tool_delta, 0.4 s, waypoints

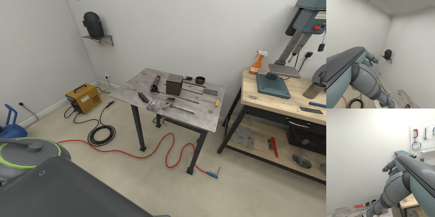R 301 -149 485, -35 62 71, 74 -28 61, 83, tips 18 -13 147, 18 124 148, 7 52 89, -12 48 79, -26 46 74. L -260 -27 416, 29 51 81, 81 33 -49, 83, tips 18 13 147, 18 -124 148, 7 -52 89, -12 -48 79, -25 -46 71. Head 26 42. Camera 1511, 0 67 74, 100 0 0

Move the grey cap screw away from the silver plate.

R463498520507499492480t500515501i500486501m500500500r500500500l501501496 L482499540490486507477t500485501i500519502m500500500r500500500l500500501
